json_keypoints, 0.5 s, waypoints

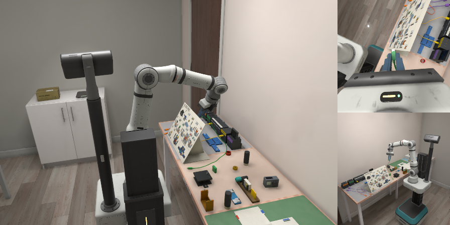R 193 -379 342, 45 25 -86, 49 -87 0, 11. Base. Camera -1016 50 900, 90 -18 -39, -21 -98 -3
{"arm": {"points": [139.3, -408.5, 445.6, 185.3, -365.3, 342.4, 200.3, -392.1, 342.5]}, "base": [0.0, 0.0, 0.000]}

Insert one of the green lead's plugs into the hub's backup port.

{"arm": {"points": [140.4, -404.1, 555.9, 198.5, -374.3, 454.7, 204.8, -393.8, 454.7]}, "base": [-0.2, 0.0, 0.000]}
